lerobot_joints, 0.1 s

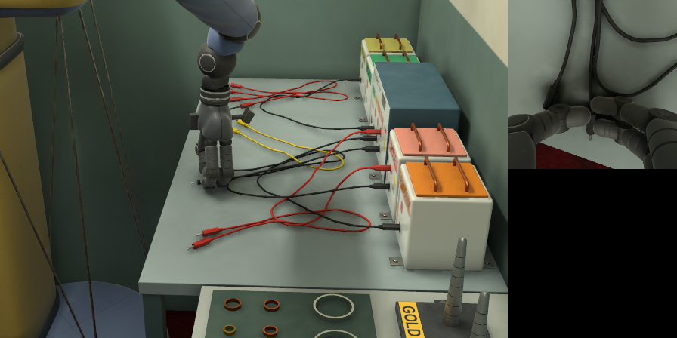R joints 81 57 -122 125 -62 -24 -138, 451 -337 3, -7 -3 -100, 37 -93 0, 1, tips 0 -14 158, 15 7 159, -15 12 159. Torso joints 878. Base. Camera 604 -1704 682, -4 90 -43, 100 5 0
{"j1.pos": 80.6, "j2.pos": 56.9, "j3.pos": -122.0, "j4.pos": 125.3, "j5.pos": -62.4, "j6.pos": -23.8, "j7.pos": -137.8, "grip.pos": 1, "thumb_x.pos": 0.0, "thumb_y.pos": -13.6, "thumb_z.pos": 157.6, "index_x.pos": 15.2, "index_y.pos": 7.3, "index_z.pos": 159.3, "middle_x.pos": -15.2, "middle_y.pos": 12.0, "middle_z.pos": 159.2, "t1.pos": 878.3, "forward.pos": 0.0, "left.pos": 0.0, "turn_left.pos": 0.0}

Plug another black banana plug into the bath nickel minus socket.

{"j1.pos": 82.7, "j2.pos": 57.5, "j3.pos": -121.1, "j4.pos": 127.5, "j5.pos": -65.4, "j6.pos": -22.4, "j7.pos": -134.5, "grip.pos": 0, "thumb_x.pos": 0.0, "thumb_y.pos": 6.3, "thumb_z.pos": 144.4, "index_x.pos": 15.2, "index_y.pos": -9.7, "index_z.pos": 149.0, "middle_x.pos": -15.2, "middle_y.pos": -4.9, "middle_z.pos": 149.1, "t1.pos": 878.3, "forward.pos": 0.0, "left.pos": 0.0, "turn_left.pos": 0.0}
